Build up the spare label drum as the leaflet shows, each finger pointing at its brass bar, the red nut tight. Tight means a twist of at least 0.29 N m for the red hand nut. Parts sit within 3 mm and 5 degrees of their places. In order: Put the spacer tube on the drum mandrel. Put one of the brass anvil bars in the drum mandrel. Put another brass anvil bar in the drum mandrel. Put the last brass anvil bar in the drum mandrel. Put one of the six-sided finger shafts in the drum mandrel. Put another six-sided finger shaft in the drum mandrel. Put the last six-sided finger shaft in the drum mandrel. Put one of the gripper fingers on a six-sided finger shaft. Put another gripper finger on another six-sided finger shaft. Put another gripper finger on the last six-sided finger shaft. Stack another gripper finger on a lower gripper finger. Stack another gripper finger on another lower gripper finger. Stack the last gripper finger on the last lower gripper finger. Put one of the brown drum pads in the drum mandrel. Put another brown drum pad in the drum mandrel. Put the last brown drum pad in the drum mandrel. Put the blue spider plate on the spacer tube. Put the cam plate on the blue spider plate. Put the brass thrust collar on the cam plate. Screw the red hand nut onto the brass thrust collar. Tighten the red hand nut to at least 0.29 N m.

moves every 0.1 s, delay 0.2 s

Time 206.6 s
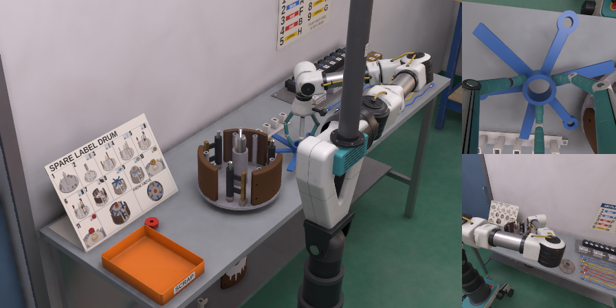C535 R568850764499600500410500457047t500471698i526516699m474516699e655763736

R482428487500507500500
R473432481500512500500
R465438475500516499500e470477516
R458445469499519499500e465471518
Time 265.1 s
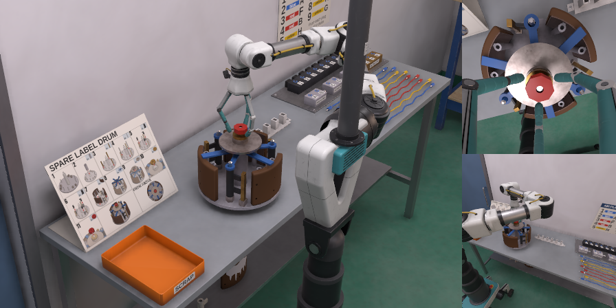C535 R513813725502600499598499520059t500465699i531518699m468518699e599745752

R500499498
hold
hold
R500499498500502500500t500502500i498499500m502499500
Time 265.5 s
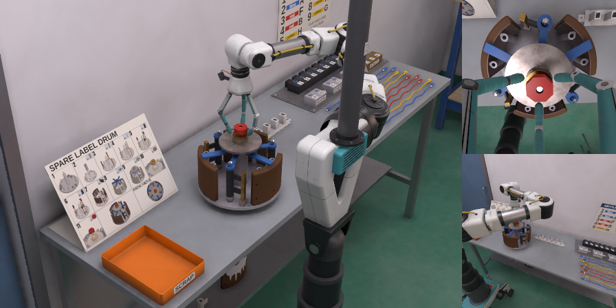C535 R513813725502600500595498531059t500465699i531518699m468518699e599745752

R500499498500505500500t500504500i496498500m504498500
R500499498500508500500m504498500
R500499498500513500500t500504500i497498500m504497500
R501499498500524500500t500504500i497497500m504497500e503496499
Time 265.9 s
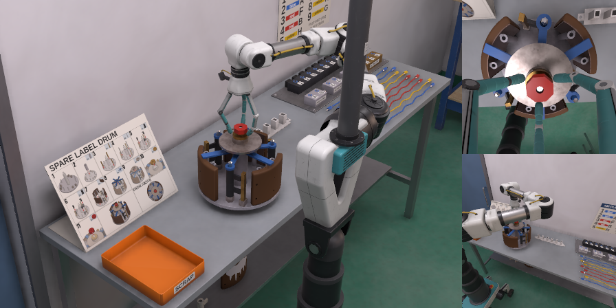C535 R513813725502600500596499528053t500468699i528517699m471517699e599745752

R501499499501537500500t500504500i497498500m504497500
R500498499501551499500t500504500i501500500m504498500
R500498498501562499500t500504500m504498500e502495499
R500499498501569499500t500499500m505498500
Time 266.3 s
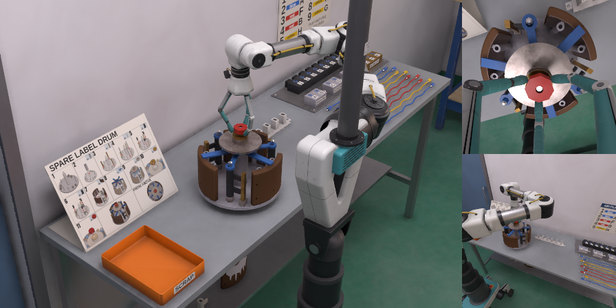C535 R513813725502600499599498488044t500472699i526515699m476514700e599744752

R501499499502571499500m504498500
R501499499502572499500t500504499i496498499m503498499e503494499
R501499499502572499500t500513497i487493497m511492496
R500499499502572499500t500520495i478488494m520485492
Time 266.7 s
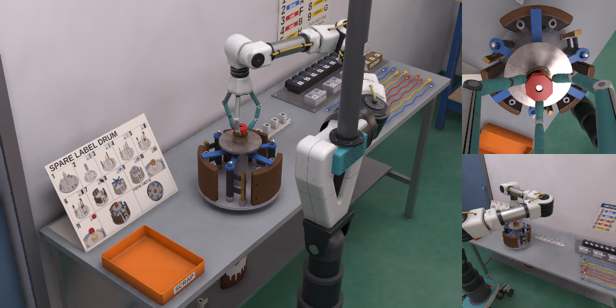C535 R513813725502600499567498426045t500470699i528516699m479513700e599742751

R501499499502572499500t500521494i479488493m523482490e504494499
R501499499501572500500t500521494
R501498498501572500500i482488494m523481490
R501498498501572499500m522481491e502492498
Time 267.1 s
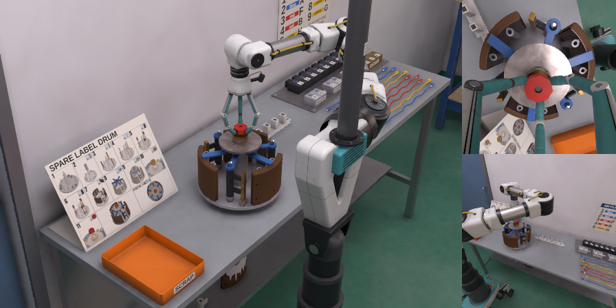C535 R512813725502600499487499401039t500473699i522514698m480514699e599740751

R501498498501572499500
R502498498502572499500
R502498497502572499500e502493498
R502499497502572499500i483487494m522480490
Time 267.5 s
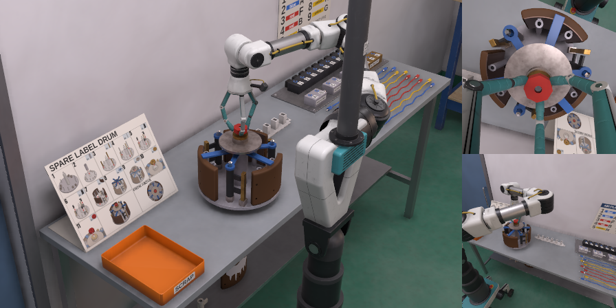C535 R512813726501600498411500455039t500473699i522514698m480514699e600737750

R502498497501572499500
R502498497501572499500e502493498
R502498496501572499500i483486494m521479490
R501498496501572499500
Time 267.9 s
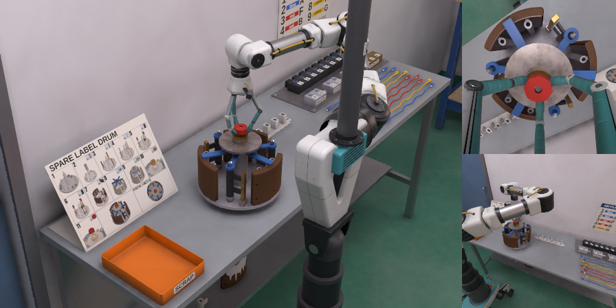C535 R512813726501600499408501538039t500473699i522514698m480514699e600735749

R501499496501572499500e500491497
R501498496501572499500e501490497
R500498495501572499500m521478490e500490497
R500498495501571499500e501491497
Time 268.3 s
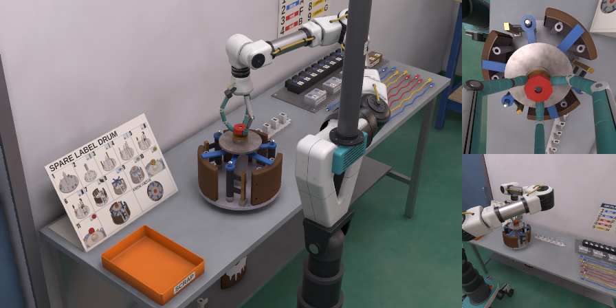C535 R513813726501600499459501591039t500473699i522514698m479514699e600732749

R500498496501570499500e501492497
R500498496501561499500e501492497
R499498496501549499500
R499498496501531500500
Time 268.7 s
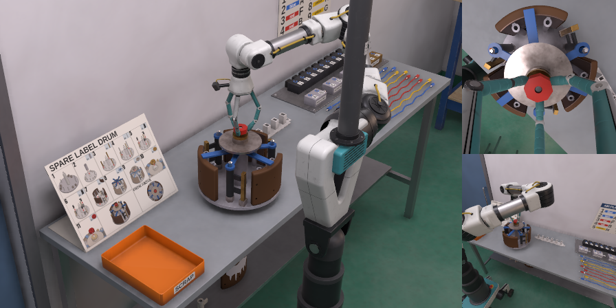C535 R513813726501600499541500591039t500473699i522514698m480514699e600728748

Rt500520494i484487494m520477490
hold
hold
hold
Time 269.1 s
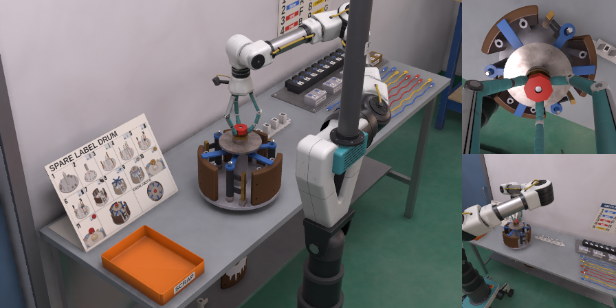C535 R513813726501600500571499571039t500473699i522514698m479513699e599726747

R499498497499496500500t500510498i492493498m510488496
R499498497499490500500t500499500i500500501m500500501
R499498497499477500500i501500500m499500500
R499499496499463500500t500498500i502500500m499501500
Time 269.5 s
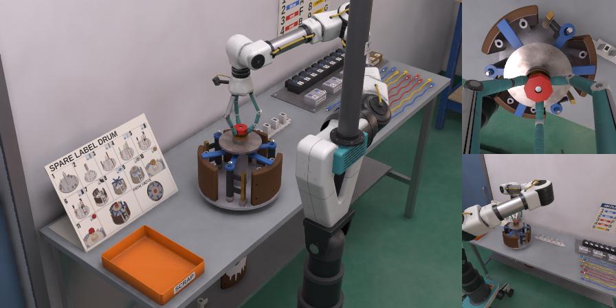C535 R513813726501600499568499573040t500472699i522515698m478514700e600727747

R499499497499448501500t500498500i502499499m499501499e503509503
R499499498499437501500t500497500i501499499m498501499
R500499498499430501500t500494500i506502500m492505499
R501499499499427500500m492505499e503512504
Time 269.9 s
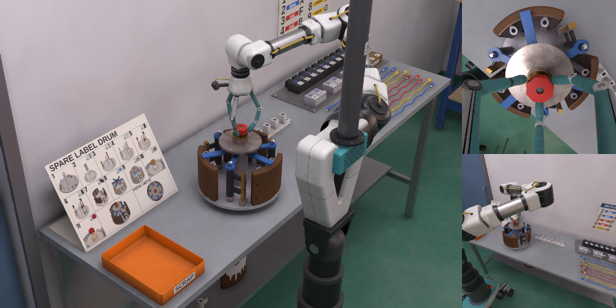C535 R513813725501600499530500595046t500470699i525516698m476515700e599728748

R500499499499427500500m494503500
R500498499499427500500i501500501m499500501e503509503
R500499498498427501500
R500499498498427501500e503508502
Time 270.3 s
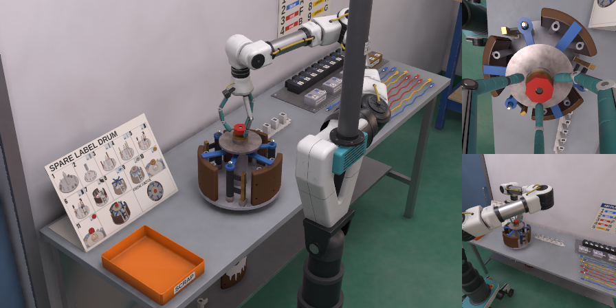C535 R513813725501600499447501585060t500465699i531518699m467519699e600732749

R500499498498427500500
R500499499499427500500
R500498498499427501500i501500500e501509502
R500499499499427501500
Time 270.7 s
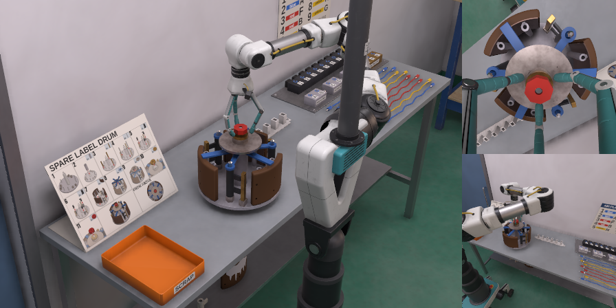C535 R513813725502600498401502514059t500465699i531518699m468519700e600734749

R500498498499427501500
R500499498499427500500e500507502
R500499498499427500500
R500499499499427501500
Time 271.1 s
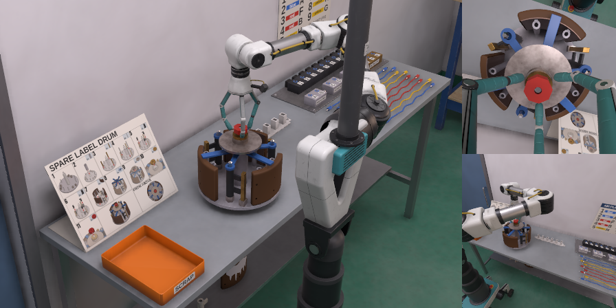C535 R513813725502600499426500433059t500465699i531518699m468519700e599738750

R500499499499427501500e503509502
R501499499499427501500
R500499498499427500500e501505501
R500499497499427500500
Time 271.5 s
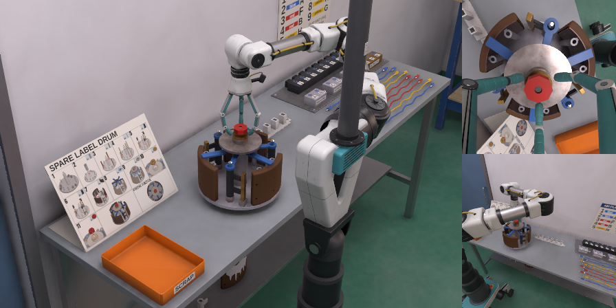C535 R513813725502600499515499401059t500465699i531518699m468519700e599741751

R500499498499427500500
R500499498498427501500e504509502
R500499499498427501500
R500498499499429501500e504505501
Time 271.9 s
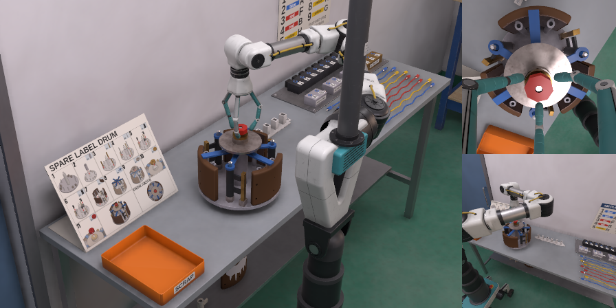C535 R513813725502600499586498448059t500465699i531518699m468519700e599743751

R500498498499439501500
R501499498499453500500
R501499498500472500500
hold
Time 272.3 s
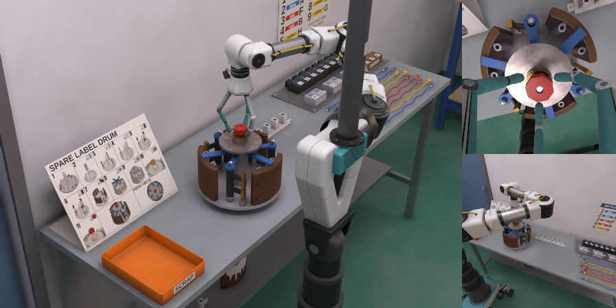C535 R513813725502600499599498515059t500465699i531518699m468519700e599744752

hold
hold
hold
R500499498500502500500t500504500i496498500m505497499
R500499498500504500500
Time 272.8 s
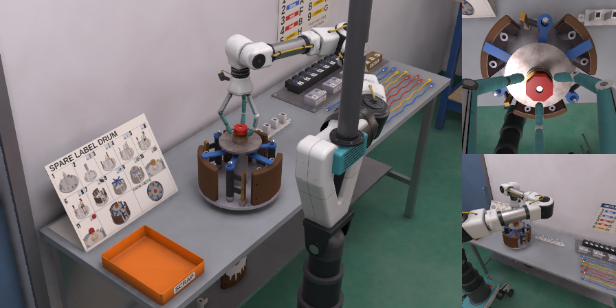C535 R513813725502600500595498532059t500465699i531518699m468519700e599745752

R500499498500508500500t500504501i496498500m505497500
R500499499500513500500t500504500i496498500m504497500
R500499499500524500500t500504500i496498500m504498500
R500499498501537500500t500505500i499500500m504497500e502495499
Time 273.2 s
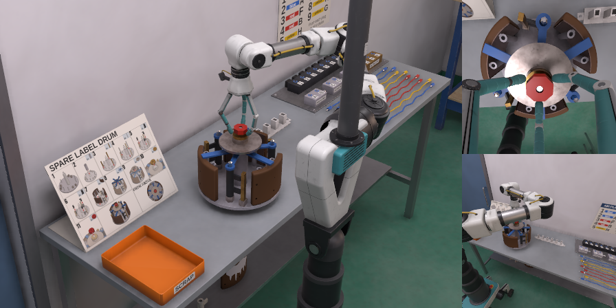C535 R513813725502600500596498527050t500469699i528516700m473516699e599745752

R500499498501552499500t500504500i500501500m504498500
R500498498502562499500t500501500i498499500m501499500
R500499499501569499500t500507498i489494497m509493497e503495499
R501499499502571500500t500516495i480488494m518489494
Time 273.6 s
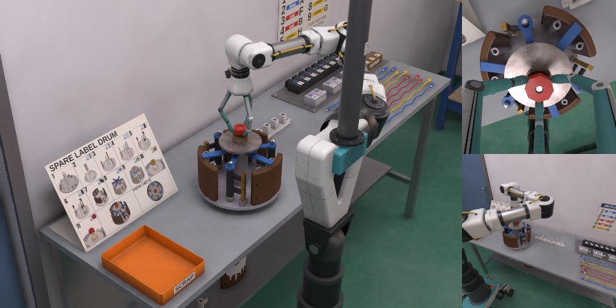C535 R513813725502600499598498479043t500472700i526515700m477514700e599743751

R501499499502572500500t500521493i475486491m523487491
R501499498502572499500e503494499
R501498498501572499500i477486492m523489492
R502498498501572499500
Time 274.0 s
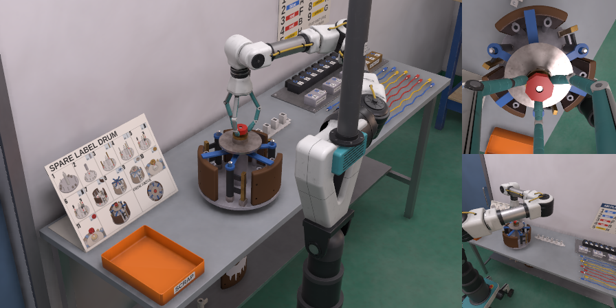C535 R512813725502600499549499413039t500473699i524514699m479511699e599741751

R502498498501572499500t500519495e503495499
R502498497501572499500
R502498497502572499500e502491498
R502498496502572499500
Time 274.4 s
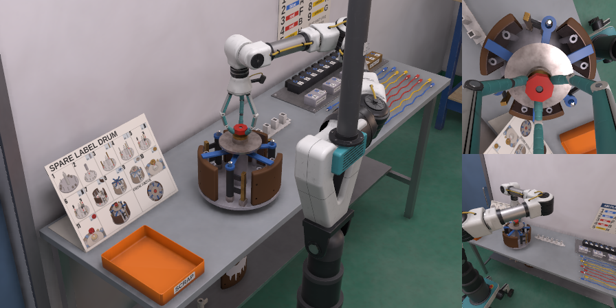C535 R512813726502600499476499403039t500473699i523514699m479511699e599740751

R502498496501572499500t500520494i478485492
R502498496501572499500e502493498
R501498496501572499500e502492498
R501498495501572499500e502493498
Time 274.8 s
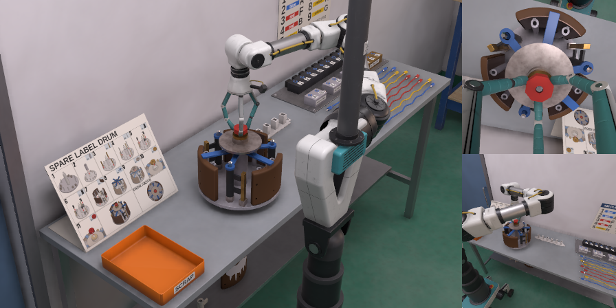C535 R512813726501600499411501455039t500473699i523514699m478511699e600737750

R500498495501572499500i478484492e501493498
R500498495501572499500e501493498
R499498495501571499500e501493498
R499498495501571499500e501493498
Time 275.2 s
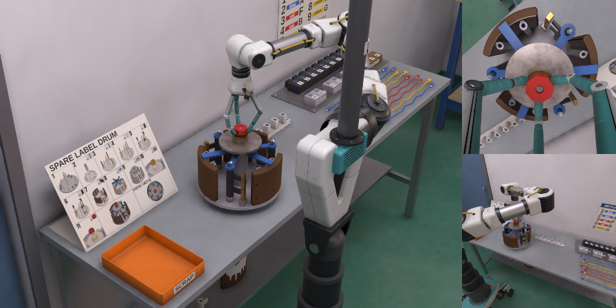C535 R513814726501600499408501538039t500474699i523514699m479512699e600734749

R499498496501572499500e501494498
R499498496501572499500e501492497
R498498496501572499500t500519495i479483492e501492497
R498498497501570499500e501491497
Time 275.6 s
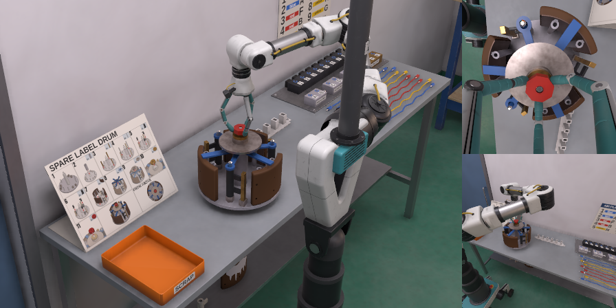C535 R513814726501600499469501595039t500474699i524514699m479512699e600731749

R498498498501562500500
R498498498501549500500
R498498498500531500500
R499498499500515500500
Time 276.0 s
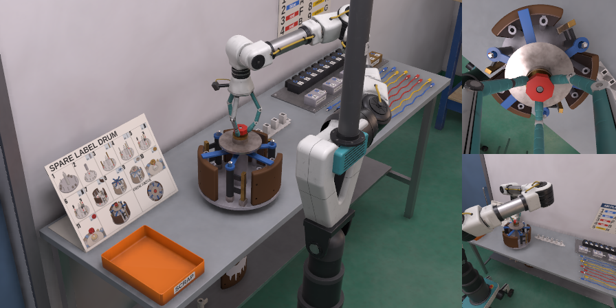C535 R513814725502600500555500583039t500474699i524514699m479512699e599728747

R499498499
hold
hold
R499498499500495500500t500514496i483488494m517491494
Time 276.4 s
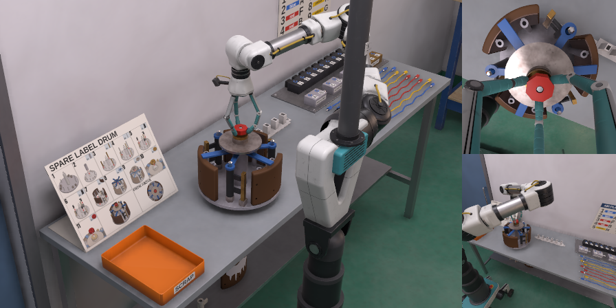C535 R513814725502600500571499570039t500474699i524514699m479512699e599727747

R499498499500490500500t500505499i494496499m506497499
R499498499499477500500t500499500i501500500m500501500
R499498499499464501500t500499500i502500500m500501500e503506502
R499498498499448501500t500498500i503500500m500502500
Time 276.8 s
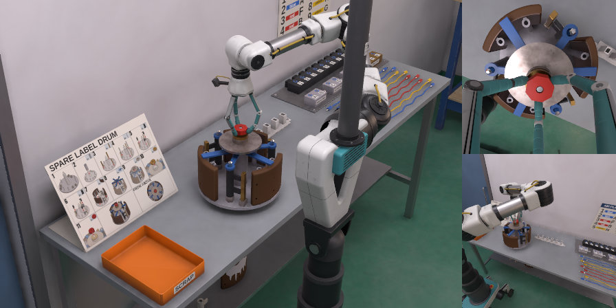C535 R513814725502600500563499578041t500473699i524515699m477512699e599728747

R500499498499437501500t500497500i502501500m500502499
R500499499499430500500t500494500i505502500m497505499e503509503
R500499499498428500500t500494500i505503500m493505499
R500499498498427500500i503502500m494504500
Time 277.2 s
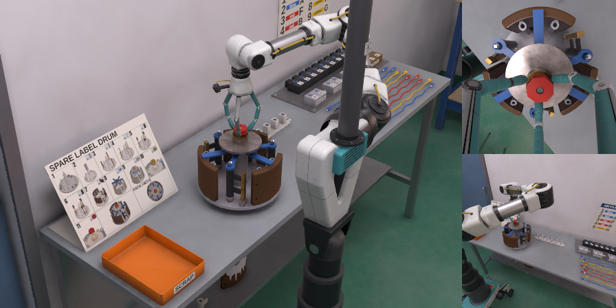C535 R513813725501600499510500600047t500470699i527516699m475514699e600730748

R500499498498427501500m497501500e503510503
R500499499499427501500t500499501m500500501
R500498499499427501500
R500499498499427501500e502511503
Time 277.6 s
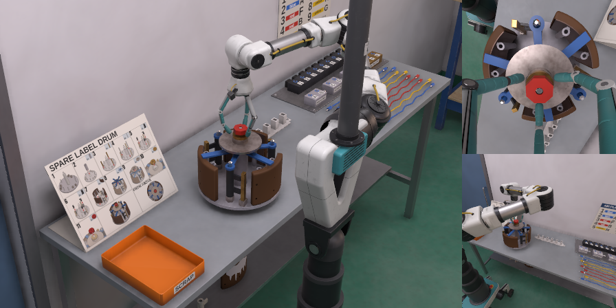C535 R513814725501600498430502571058t500465699i531518699m469518699e600733749

R500499498499427500500
R500499498499427500500e501507502
R500499498499427500500
R500499498499426501500
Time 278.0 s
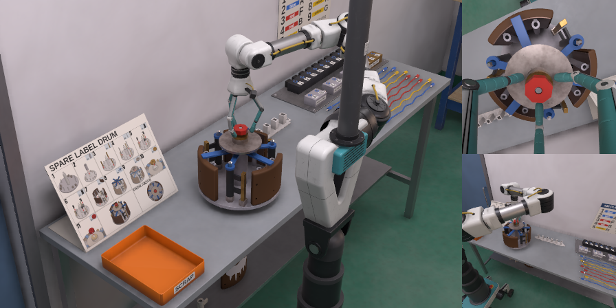C535 R513813725502600499400501492059t500464700i531518699m469518700e600736750

R500499498499426501500e502508502
R500499499499427501500
R500499498499427500500
R500499498499427500500e502509502
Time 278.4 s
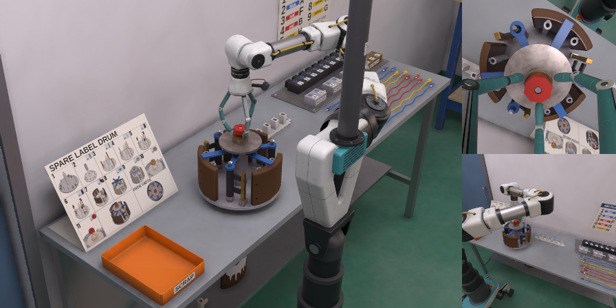C535 R513813725502600499452500412059t500464700i531518699m469518700e599739751

R500499498499427500500
R500498498498427501500e503506501
R501498498498427501500
R501498499499427501500
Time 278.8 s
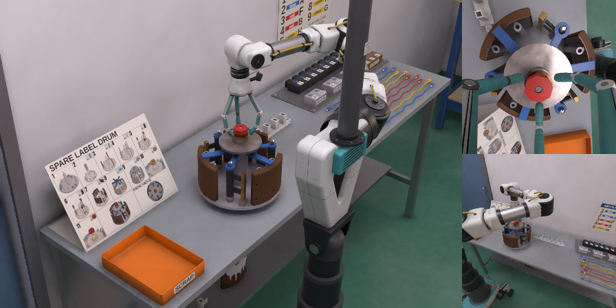C535 R513814725502600499526499404059t500464700i531518699m469518700e599741751

R501499499499427501500e501507501
R500500498499427501500
R499499498499429501500
R500499498499440501500e503506501
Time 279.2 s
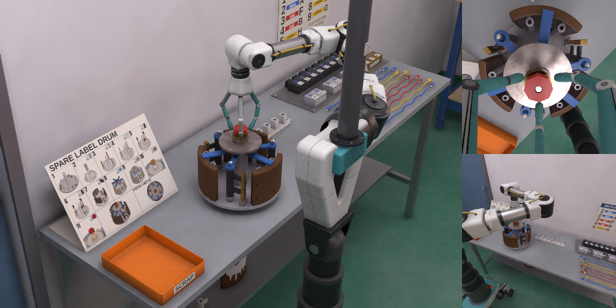C535 R513813725502600499591498458059t500464700i531518699m469518700e599743751

R501499499500454500500
R500498499500472500500
hold
R500499498
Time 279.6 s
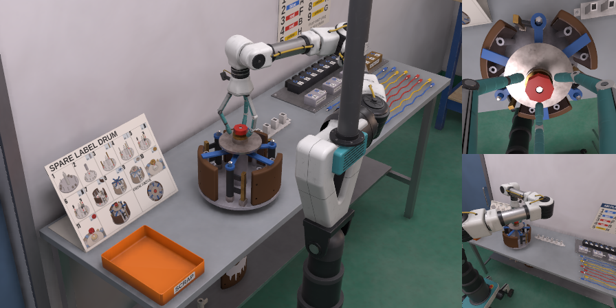C535 R513814725502600499597498525059t500464700i531518699m469518700e599745752

hold
hold
hold
R500499498500502500500t500503500i498499500m502498500
R500499498500504500500t500506500i496498500m504497500
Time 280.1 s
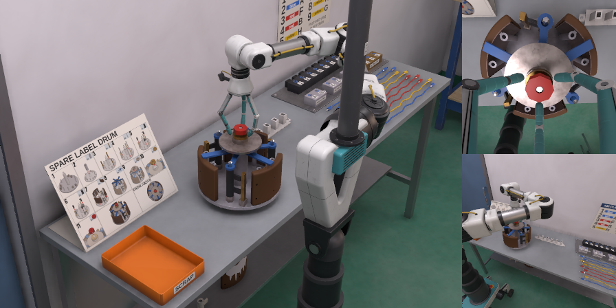C535 R513813725502600499595498532059t500464700i531518699m469518700e599745752

R500499498500508500500i496498500m504497500
R500499498500513500500t500506500i496498500m505497500
R500499499501524500500t500506500i496497500m505497500
R500499499501537500500t500506500i496497500m505497500e503495499
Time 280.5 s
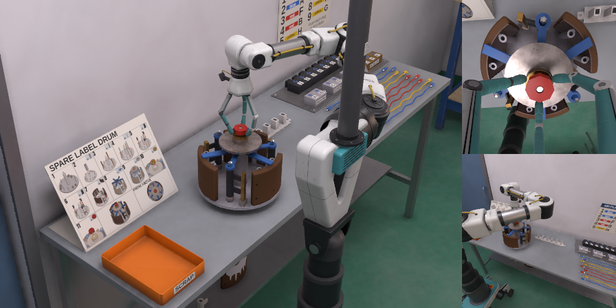C535 R513814725502600499597498526049t500470700i527516699m473516700e599745752

R500498499501551499500t500501500i496498500m505497500
R501498498501560499500t500503499i499500500m501499500
R501499498502566499500t500515495i484491495m516491494
R501499499502568499500t500528490i469483488m530483487e503494499
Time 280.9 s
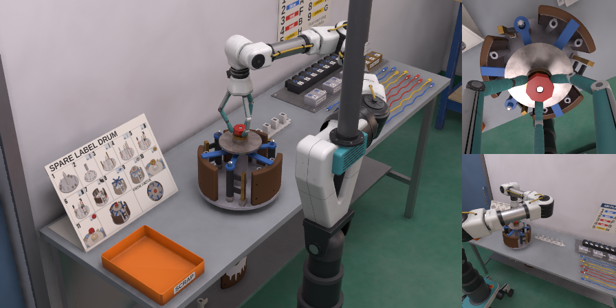C535 R513814725502600499596498471043t500472700i526514700m477513700e599743751

R501499499502569499500t500537486i459477481m540478481
R502498499502569500500
R502498498502570499500i460476482e503494499
R502498497501570499500t500534488
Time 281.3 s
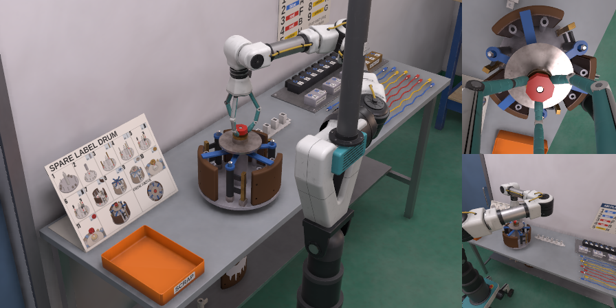C535 R512814725502600499544498410038t500475699i524514699m479511699e599742751

R502498497501569499500
R502498497501569499500e503495499
R502498496502569499500
R502498496502569499500e502492498
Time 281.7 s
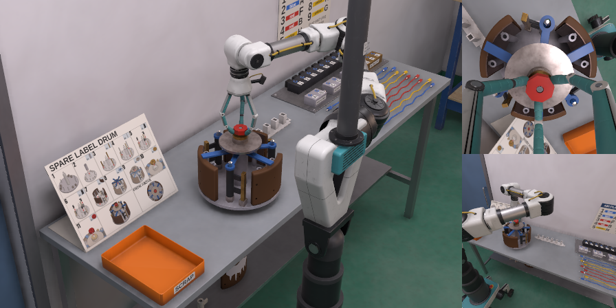C535 R512814726502600499473499404038t500475699i524514699m479511699e599740751

R502498495502569499500i461474482m540480482e502493498
R501498495501569499500e502492498
R501498495501569499500e501493498
R500498495501568499500e502495499
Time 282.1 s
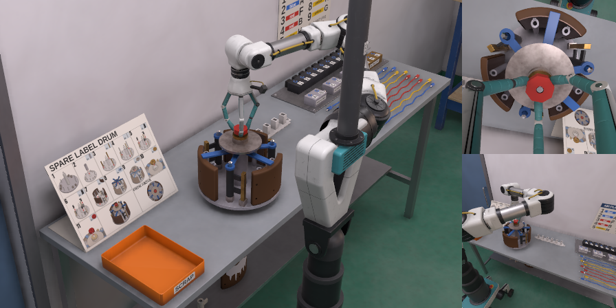C535 R513814726501600499411501455038t500475699i523514699m479511699e600738750

R500498495501560499500e502496499
R500498495501550499500e501496499
R499498495501543499500e501496499
R499498495501540499500e501496499
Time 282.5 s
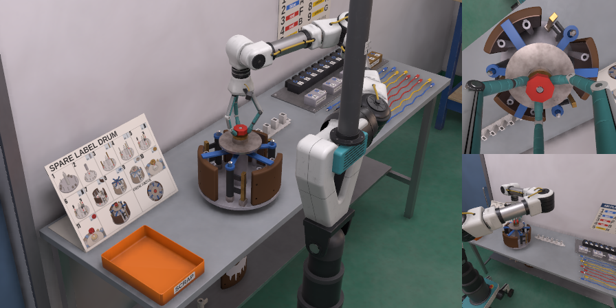C535 R513814726501600499405501530038t500475699i524514699m479512699e600735750

R499498496500539499500i461473481e502497499
R498498496500538499500e502497499
R498498496500538499500e502497499
R498498496501539499500
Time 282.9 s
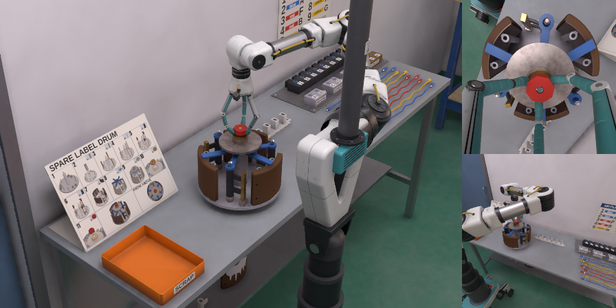C535 R513814726501600499434502575038t500475699i524514699m479512699e600733749

R498498496501539500500
R498498497501539500500
R498498497500538500500
R498498497500538499500e502495499
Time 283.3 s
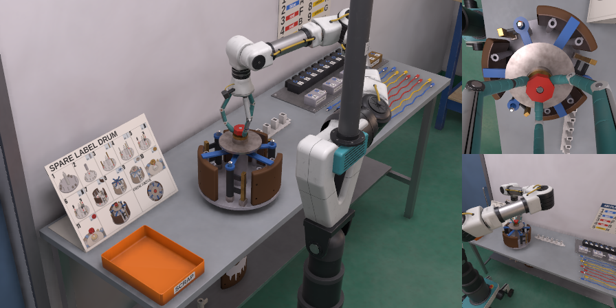C535 R513814726501600500475501597038t500475699i524514699m479512699e600732749

R498498498500538499500
R498498498500539500500
R498498498500539500500
R498498498501539500500
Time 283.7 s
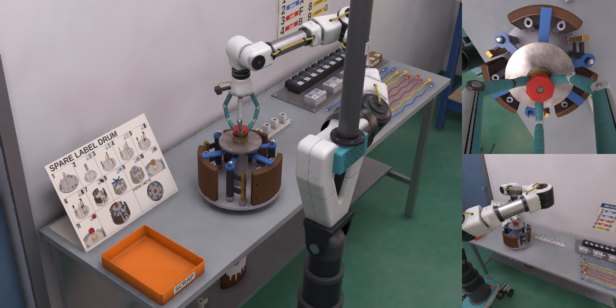C535 R513814725502600499520500598038t500475699i524513699m480512699e599730748

R498498499501539500500e502495498
R498498499501537500500
R498498500500526500500t500533488i458476481m536477482
Ri457478481m534475483
